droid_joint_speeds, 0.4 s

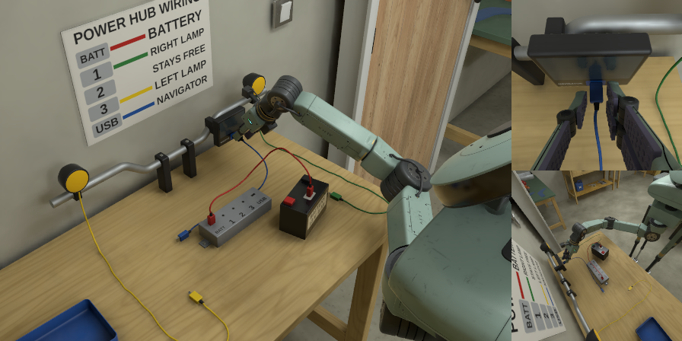R joints 62 88 -64 85 -109 80 21, 893 -222 974, 63 -3 -78, -3 -100 1, 24. Torso joints 587. Camera 19 647 1823, 54 -57 -62, -72 -69 0

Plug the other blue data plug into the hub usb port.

[0.10, 0.14, 0.17, 0.15, 0.21, 0.24, 0.18, 0.80, 0.000]
